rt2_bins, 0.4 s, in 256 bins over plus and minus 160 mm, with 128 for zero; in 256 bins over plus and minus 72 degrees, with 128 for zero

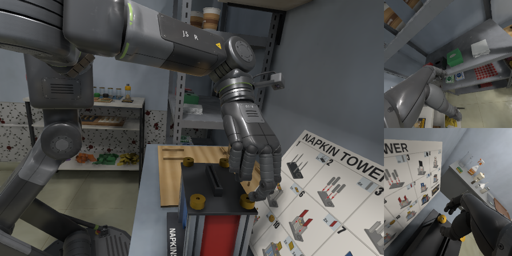R 283 -642 213, 0 0 -100, -18 -98 0, 38, tips 13 19 125, 24 71 125, 6 72 125, -10 41 66, -22 39 59. L 339 425 400, 0 0 -100, -100 0 0, 96, tips 15 12 123, 21 -106 124, 4 -106 125, -13 -107 122, -28 -104 102. Base. Camera 39 -859 399, 46 83 -30, 88 -46 9

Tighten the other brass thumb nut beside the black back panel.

0 140 160 141 128 128 155 162 128 128 128 128 128 128 128 127 128 128 128 128 128 128 128 128 128 128 128 128 128 0 128 128 128 128 128 128 128 128 128 128 128 128 128 128 128 128 128 128
